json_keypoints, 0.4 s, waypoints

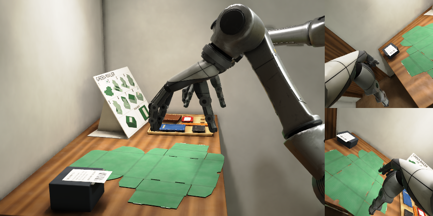R 557 -73 215, 0 0 -100, 100 0 0, 104, tips 9 -10 133, 25 112 135, 7 113 135, -11 113 131. L 570 359 259, 0 0 -100, -100 0 0, 104, tips 9 10 133, 25 -112 135, 7 -113 135, -11 -113 131. Base. Camera 478 1099 463, 18 -96 -22, -98 -19 -1
{"right": {"points": [557.6, -72.8, 334.8, 495.6, -72.8, 214.9, 619.3, -72.8, 214.7], "thumb": [8.8, -9.9, 133.1], "index": [24.9, 112.2, 134.9], "middle": [6.5, 112.7, 135.3], "ring": [-11.4, 113.1, 131.3]}, "left": {"points": [570.1, 358.9, 378.6, 508.0, 358.8, 258.7, 631.7, 358.8, 258.5], "thumb": [8.8, 9.9, 133.1], "index": [24.9, -112.5, 134.8], "middle": [6.5, -112.5, 135.3], "ring": [-11.4, -113.2, 131.3]}, "base": [0.0, 0.0, 0.000]}

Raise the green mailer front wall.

{"right": {"points": [557.5, -72.7, 334.8, 495.6, -72.8, 214.9, 619.3, -72.8, 214.8]}, "left": {"points": [570.0, 359.1, 378.5, 507.9, 359.0, 258.6, 631.6, 359.0, 258.4]}, "base": [9.7, -45.1, 0.057]}
